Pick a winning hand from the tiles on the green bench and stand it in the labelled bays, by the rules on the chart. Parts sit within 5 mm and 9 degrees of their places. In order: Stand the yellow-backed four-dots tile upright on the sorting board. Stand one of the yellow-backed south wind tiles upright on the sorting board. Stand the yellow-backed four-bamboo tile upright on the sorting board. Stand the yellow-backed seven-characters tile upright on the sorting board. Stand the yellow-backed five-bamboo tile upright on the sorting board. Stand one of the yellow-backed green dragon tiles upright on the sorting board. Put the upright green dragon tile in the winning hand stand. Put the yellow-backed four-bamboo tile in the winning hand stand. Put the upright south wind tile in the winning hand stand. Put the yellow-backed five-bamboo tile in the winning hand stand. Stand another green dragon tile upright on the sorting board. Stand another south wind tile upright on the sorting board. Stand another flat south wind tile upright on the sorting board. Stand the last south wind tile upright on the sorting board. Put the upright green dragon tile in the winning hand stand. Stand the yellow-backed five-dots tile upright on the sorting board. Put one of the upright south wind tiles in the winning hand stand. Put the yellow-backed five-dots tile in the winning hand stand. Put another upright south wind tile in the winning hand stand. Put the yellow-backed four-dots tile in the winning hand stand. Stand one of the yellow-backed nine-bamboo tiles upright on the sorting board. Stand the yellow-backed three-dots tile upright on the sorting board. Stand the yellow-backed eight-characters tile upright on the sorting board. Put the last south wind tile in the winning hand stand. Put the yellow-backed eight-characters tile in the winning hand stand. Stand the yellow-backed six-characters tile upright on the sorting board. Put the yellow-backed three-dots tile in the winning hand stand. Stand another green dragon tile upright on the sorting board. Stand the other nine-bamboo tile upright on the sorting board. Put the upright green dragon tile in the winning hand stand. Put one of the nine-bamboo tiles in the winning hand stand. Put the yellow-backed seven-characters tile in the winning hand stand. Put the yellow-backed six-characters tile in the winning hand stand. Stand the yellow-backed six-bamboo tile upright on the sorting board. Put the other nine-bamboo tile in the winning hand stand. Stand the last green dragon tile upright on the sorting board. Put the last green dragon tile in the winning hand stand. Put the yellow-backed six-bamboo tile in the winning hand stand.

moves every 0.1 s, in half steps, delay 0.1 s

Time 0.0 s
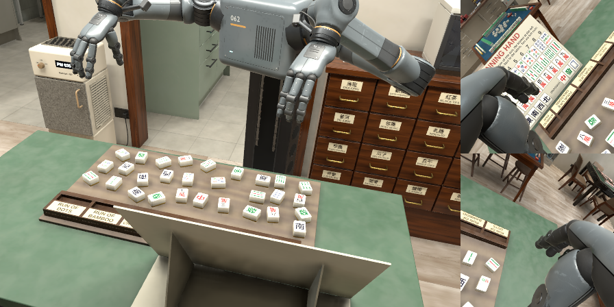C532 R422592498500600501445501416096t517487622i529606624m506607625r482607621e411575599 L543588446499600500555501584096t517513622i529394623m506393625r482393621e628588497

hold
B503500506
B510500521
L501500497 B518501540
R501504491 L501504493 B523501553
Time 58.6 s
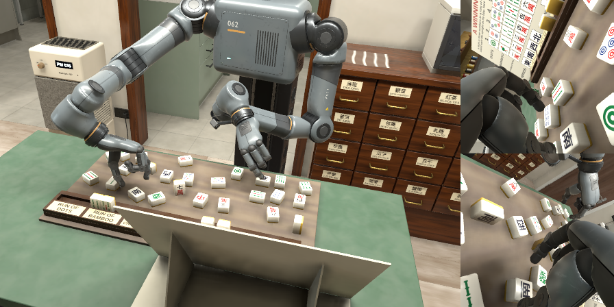C532 R446651454524593471592488537030t516514624i526578625m506544575r487540566e427607542 L530648468556580481508518598026t517483623i526425625m506456575r487459566e580648533

R495512495481476486500 L495520513500500502500
R497510497483480487500 L498518509
R498506498487484488500 L499510506500500502500
R500502500494490493500 L498504502
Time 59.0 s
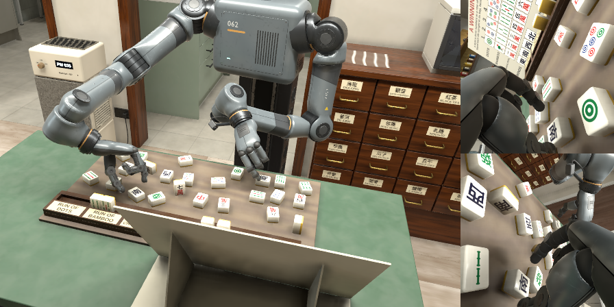C532 R446653453540584463582485555030t516514624i526578625m506544575r487540566e430606538 L529652471555581482507517598026t517483623i526425625m506456575r487459566e580649536

R500500500
hold
hold
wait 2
L502500500
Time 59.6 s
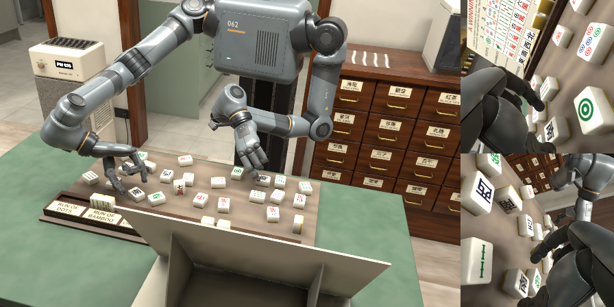C532 R446653453544582463579484559030t516514624i526578625m506544575r487540566e431605536 L529652471555582482507517598026t517483623i526425625m506456575r487459566e580649536

hold
hold
hold
R500514500498502500500t500506500i499494500 L502512502502500500500t500494500i499505500
R500526500498504500500t500511500i499489500 L502524502t500489500i499510500
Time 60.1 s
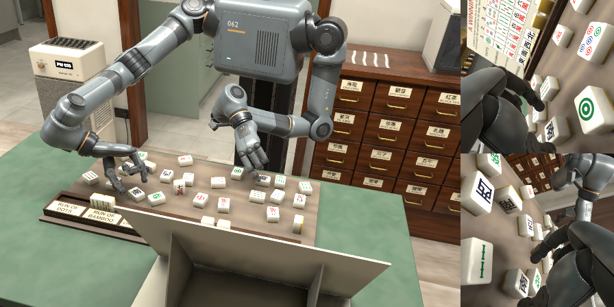C532 R446653453544582463580484558030t516514624i526578625m506544575r487540566e431605536 L529652471555582482507517598026t517483623i526425625m506456575r487459566e581649536

R500524502t500512500i499488500 L502526500t500489500i499511500
R500516500t500510500i499494500 L502520500t501498500i500503500
R500510500t500503500i499496500 Lt501494499i500506498m500500498r500500498
Ri500496499 L500504500t501489497i499511496m500500497r500500497
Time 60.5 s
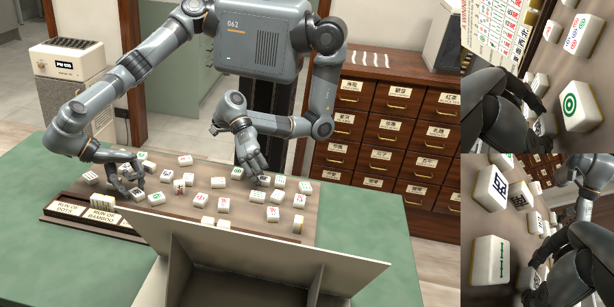C532 R446658453543581462580484557013t516526624i525567625m506544575r487540566e432607536 L529657471555582483507516598014t517475623i525433625m506456574r487459566e582649538

Rt501504498i499491497m500500498r500500499
Rt502510497i499487496m500500497r500500497 Lt501488497i499511497m500500497r500500497
Rt502513497i499488496 Lt502489498m500500497r500500497
Rm500500497r500500497 L500496500m500500497
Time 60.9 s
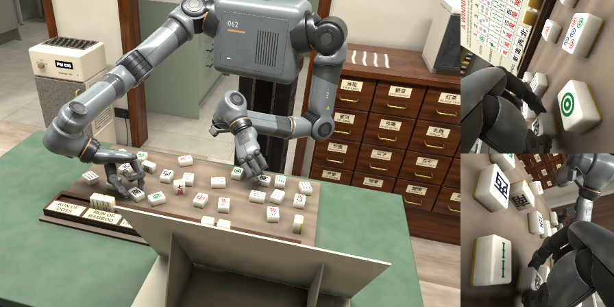C532 R446658453543582462580484557012t516525623i525564624m506544572r487540564e432607536 L529657471555582483507516598011t515473623i525435624m506456571r487459563e582649538

Rm500500497r500500497 L500478502t503489498m500500497r500500497e498498490
R500498500i499488497m500500497 L500458500501502504500e495498485
R502486500502504502500m500500497r500500497 L502450498501504506500m500500497r500499497
R502472500507512505500e480500521 L502452498504506507500
